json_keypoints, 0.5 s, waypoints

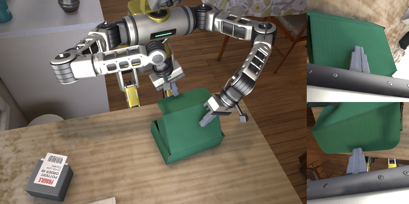R 376 -57 214, 17 37 -91, 2 -93 -38, 0. L 508 8 160, 2 -50 -86, 2 -86 50, 0. Base. Camera 882 -390 952, -53 26 -81, 36 93 6
{"right": {"points": [355.6, -102.1, 323.5, 376.0, -47.8, 218.0, 376.4, -66.4, 210.4]}, "left": {"points": [506.1, 68.3, 264.1, 508.6, -0.8, 165.5, 508.2, 16.5, 155.4]}, "base": [0.0, 0.0, 0.000]}

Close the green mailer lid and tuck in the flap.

{"right": {"points": [354.0, -102.0, 266.2, 374.1, -47.7, 160.7, 374.6, -66.2, 153.1]}, "left": {"points": [497.0, 67.7, 252.2, 498.8, -1.3, 153.5, 498.5, 16.1, 143.4]}, "base": [0.0, 0.1, 0.000]}
